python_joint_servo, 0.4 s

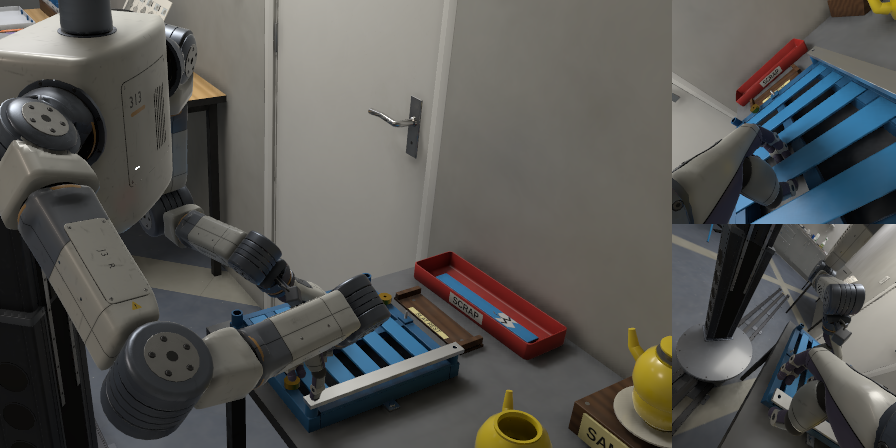R joints 55 38 -80 98 98 -73 -81, 398 -91 883, 1 0 -100, -66 75 -1, 40, tips 15 19 124, 24 74 126, 6 75 126, -10 40 66, -22 39 60. L joints -9 12 -39 115 -33 -94 78, 360 137 799, 0 0 -100, -74 -67 0, 27, tips 15 -25 124, 23 -67 125, 6 -68 125, -10 -43 56, -22 -42 51. Torso joints 788. Base. Camera 569 -1024 1663, -13 88 -47, 98 17 5
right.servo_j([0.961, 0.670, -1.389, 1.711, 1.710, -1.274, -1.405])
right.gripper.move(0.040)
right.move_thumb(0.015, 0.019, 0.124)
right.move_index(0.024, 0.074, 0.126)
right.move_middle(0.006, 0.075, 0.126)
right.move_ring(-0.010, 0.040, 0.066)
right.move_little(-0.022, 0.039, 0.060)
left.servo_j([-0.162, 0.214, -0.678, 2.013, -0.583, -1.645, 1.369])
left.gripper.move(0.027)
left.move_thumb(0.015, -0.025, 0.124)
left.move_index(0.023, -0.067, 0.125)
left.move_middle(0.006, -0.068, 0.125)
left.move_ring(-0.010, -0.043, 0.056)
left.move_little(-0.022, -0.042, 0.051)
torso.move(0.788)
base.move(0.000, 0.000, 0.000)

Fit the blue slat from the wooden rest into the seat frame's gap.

right.servo_j([0.962, 0.668, -1.388, 1.707, 1.712, -1.276, -1.407])
right.move_thumb(0.015, 0.019, 0.125)
right.move_index(0.023, 0.074, 0.126)
right.move_middle(0.006, 0.074, 0.126)
right.move_little(-0.021, 0.039, 0.059)
left.servo_j([-0.162, 0.214, -0.673, 2.007, -0.572, -1.640, 1.369])
left.gripper.move(0.040)
left.move_thumb(0.014, -0.018, 0.124)
left.move_index(0.023, -0.075, 0.125)
left.move_middle(0.006, -0.075, 0.125)
left.move_ring(-0.010, -0.041, 0.059)
left.move_little(-0.022, -0.040, 0.055)
